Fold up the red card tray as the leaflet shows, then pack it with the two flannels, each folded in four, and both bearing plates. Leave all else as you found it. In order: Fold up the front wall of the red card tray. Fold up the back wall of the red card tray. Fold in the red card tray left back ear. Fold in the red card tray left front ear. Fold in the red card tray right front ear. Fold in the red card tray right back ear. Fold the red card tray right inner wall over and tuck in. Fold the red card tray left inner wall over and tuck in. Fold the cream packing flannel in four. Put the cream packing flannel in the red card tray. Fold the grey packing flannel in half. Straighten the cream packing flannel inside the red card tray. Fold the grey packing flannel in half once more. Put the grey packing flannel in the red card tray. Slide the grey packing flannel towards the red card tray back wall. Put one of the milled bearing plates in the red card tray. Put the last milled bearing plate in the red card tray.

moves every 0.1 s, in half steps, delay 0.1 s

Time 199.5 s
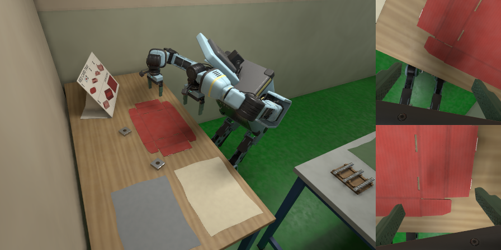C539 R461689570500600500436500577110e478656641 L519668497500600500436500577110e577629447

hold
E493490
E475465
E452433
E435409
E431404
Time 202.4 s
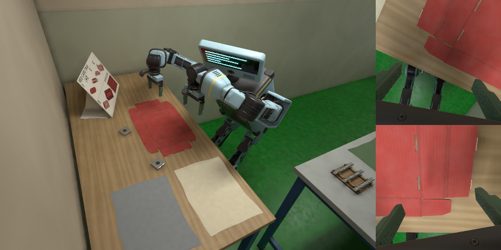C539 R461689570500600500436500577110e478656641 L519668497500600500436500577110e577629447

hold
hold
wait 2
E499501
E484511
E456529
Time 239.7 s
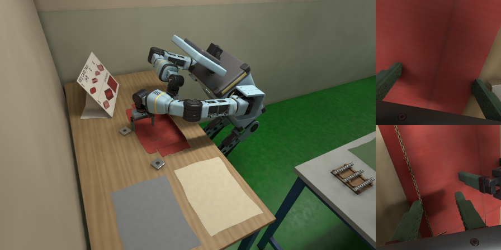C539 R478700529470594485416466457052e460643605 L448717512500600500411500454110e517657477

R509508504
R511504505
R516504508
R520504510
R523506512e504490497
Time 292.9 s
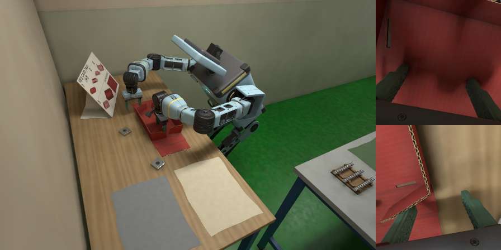C539 R429709546499600499411499455078e454659618 L475717511500600500455499589091e531658456

R534502472e503494481
R528502467500500500482e504494475
R521500466e504496473
R518502469500500500487e504498473
R514502471
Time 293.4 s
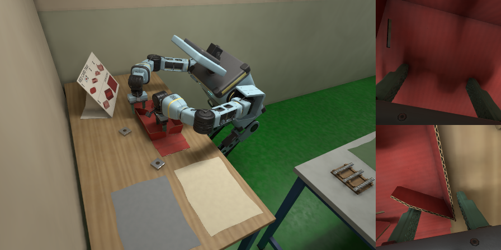C539 R437708538499600500411499455050e455658612 L475717511500600500455499589091e531658456

R512502472499500497490
R508502475499500497486
R505502480500500500485
R502502483
R498502486
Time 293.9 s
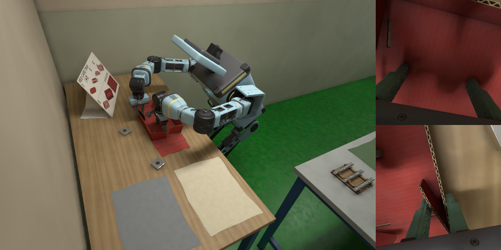C539 R440709532500600500411500455020e456658606 L475717511500600500455499589091e531658456

R497502492
R497502496500500500497
R496502498500500500496
hold
R498502499500500500503
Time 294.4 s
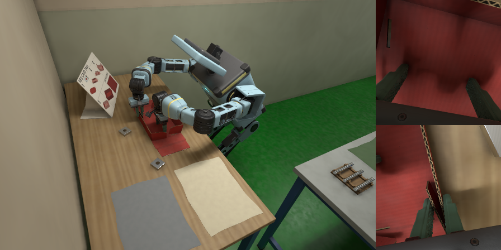C539 R440709530500600500411500455016e456659605 L475717511500600500455499589091e531658456

R499502502500500500518
R499500511
R501500521501500498517
R500500531
R496502536500500500511
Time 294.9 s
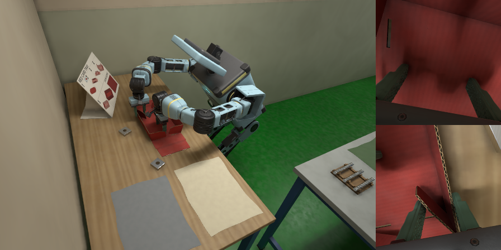C539 R440708533500600500411500455048e456659607 L475717511500600500455499589091e531658456

R489500539
R484498541e495492538
R479494539
R476488535
R471480532
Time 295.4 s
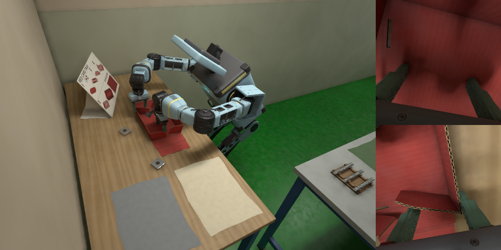C539 R438708544500600500411500455060e454658618 L475717511500600500455499589091e531658456

R468472529501502498504
R483470530501512498500
R505474531500520500510
R513478533500524500500
R511480532500526500503
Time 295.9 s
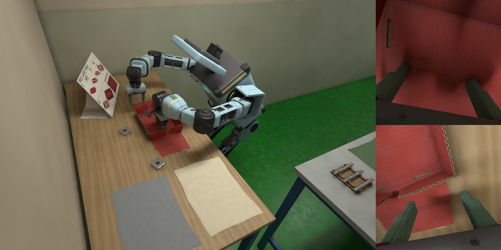C539 R434700554500600499407500464069e454655627 L475717511500600500455499589091e531658456

R508486529500528500500
R507494526501528498500e502490528
R506500523501528498500
R505502521500530500504
R504506520500530500500
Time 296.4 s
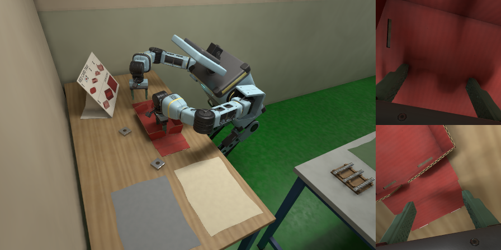C539 R437697561500600499400500490076e455653635 L475717511500600500455499589091e531658457

R504506520501530498500
R505508518499532497500
R503508517499532497500
R501510516499532497500
R501510516498532499503
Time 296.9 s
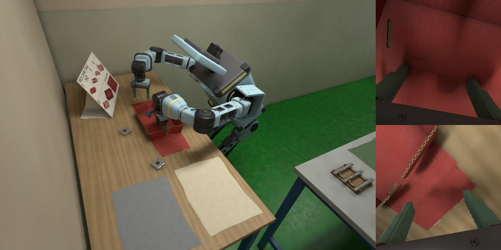C539 R438698566501600499402501517076e456654640 L475717511500600500455499589091e531658457

R502512514498532499500e503498521
R502512514499532497500
R503512513499532497500
R503512513499532497500
R503514513498530499500
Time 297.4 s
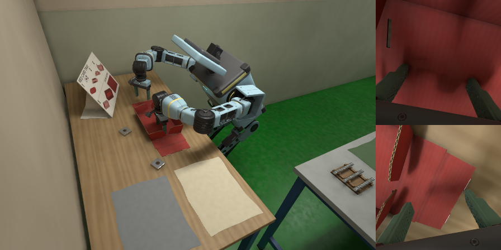C539 R439701571502600497412503547079e457655645 L475717511500600500455499589091e531658457

R504514511498530499500
R504516511499530497500
R505518512500530496500
R504522511499530497500
R503522508499528497500e504504515
